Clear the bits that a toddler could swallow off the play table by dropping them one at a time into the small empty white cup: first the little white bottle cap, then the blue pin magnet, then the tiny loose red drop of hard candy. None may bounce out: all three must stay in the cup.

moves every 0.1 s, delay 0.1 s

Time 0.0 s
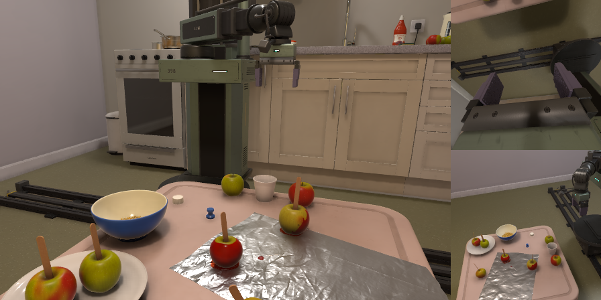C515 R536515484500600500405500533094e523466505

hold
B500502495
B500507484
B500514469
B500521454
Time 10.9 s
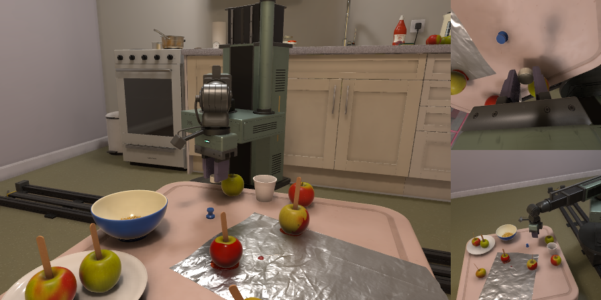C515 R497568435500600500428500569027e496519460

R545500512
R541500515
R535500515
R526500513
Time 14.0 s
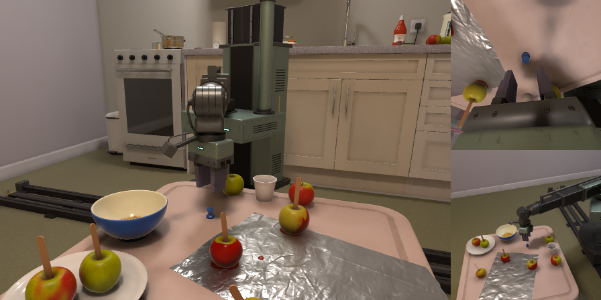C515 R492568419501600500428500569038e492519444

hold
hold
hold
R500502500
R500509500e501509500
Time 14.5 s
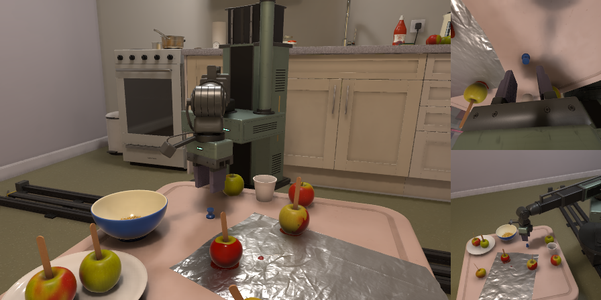C515 R491568419501600500428500569038e491519444

R500517500e501517500
R500523500e501521500
R500526500e501522500
R500525500e501522500
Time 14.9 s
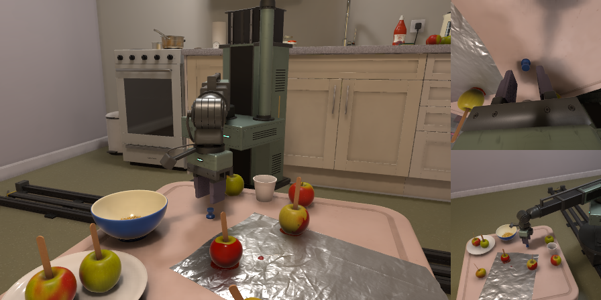C515 R491576419501600500428500569038e491526444

R500521500e501521500
R500513500e501513500
hold
hold
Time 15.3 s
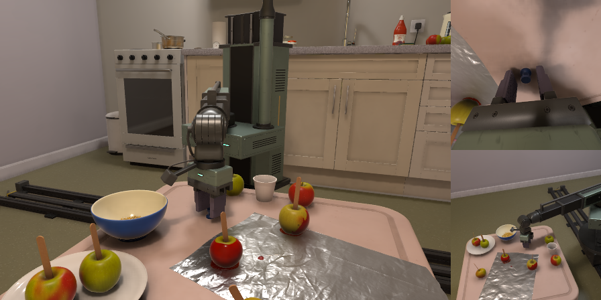C515 R491583419501600500428500569038e491534444

hold
hold
R500500500500500500475
hold
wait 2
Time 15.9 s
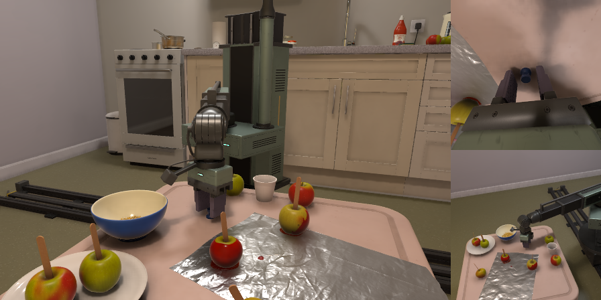C515 R491583419501600500428500569030e491534444

hold
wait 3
R500498500
R500492500e501492500
R500483500e501484500
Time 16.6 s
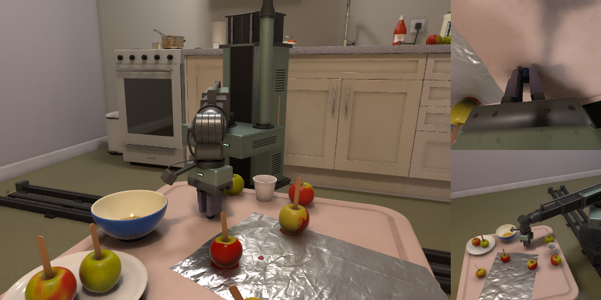C515 R491582419501600500428500569016e491534444

R500476500e501479500
R500473500e500478500
R500473500e500478500
R500475500e500479500
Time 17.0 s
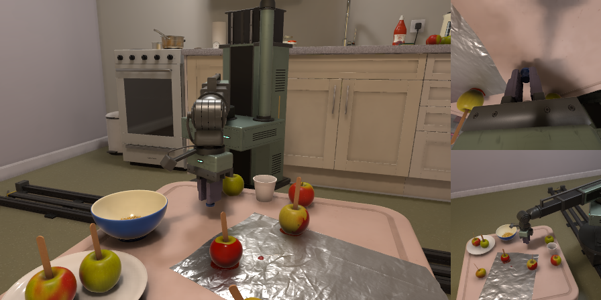C515 R491574419501600500428500569016e491525444

R500481500e500481500
hold
hold
hold
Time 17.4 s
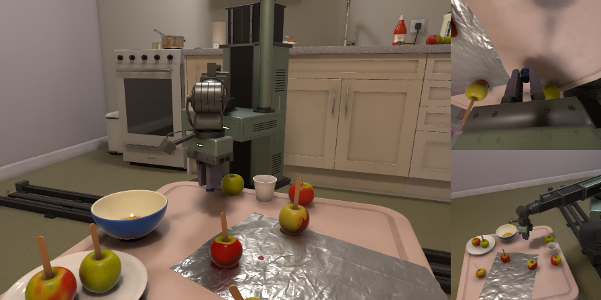C515 R491566419501600500428500569016e491517444

hold
R501500501
R508500507500501500500
R517500513
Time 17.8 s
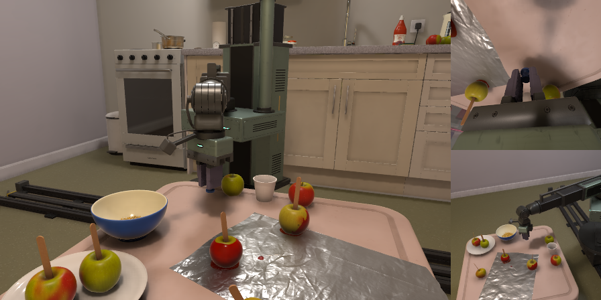C515 R492567419501600500428500569016e491518444

R528500521500501500500
R536500527500502500500
R540500530500502500500
R541500531
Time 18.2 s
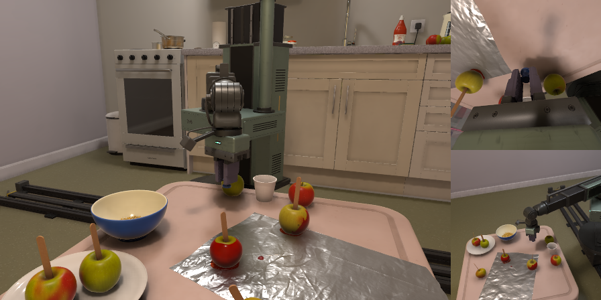C515 R503567428500600500430500571016e501518453

R539500530500502500500
R534500526
R526500520501502499500
R519500514
